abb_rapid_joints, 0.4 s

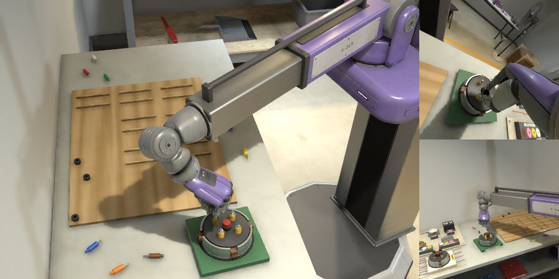R joints -16 87 259 29 -111 -125, 660 250 967, 0 0 -100, -83 56 0, 0, tips 15 35 122, 16 63 122, 7 32 70, -8 29 65, -17 31 56. Torso joints 705. Base. Camera 997 916 1847, -32 -67 -67, -90 43 0
MoveAbsJ [-15.6,87.2,258.6,29.4,-110.6,-125.4], vmax, fine, tool0;
g_MoveTo 0.0;
Set_thumb [14.8,35.4,122.1];
Set_index [15.7,62.6,122.3];
Set_middle [6.9,32.1,70.4];
Set_ring [-7.8,28.8,64.6];
Set_little [-16.8,31.4,56.2];
Set_torso [704.8];
Set_base [0.0,0.0,0.0];

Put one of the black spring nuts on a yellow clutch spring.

MoveAbsJ [-15.7,86.4,259.7,29.3,-109.8,-125.8], vmax, fine, tool0;
Set_thumb [15.4,43.9,119.4];
Set_index [16.7,53.7,120.3];
Set_middle [6.9,32.0,70.2];
Set_ring [-8.0,28.2,64.5];
Set_little [-16.5,31.4,56.6];
Set_base [0.0,-0.1,0.0];
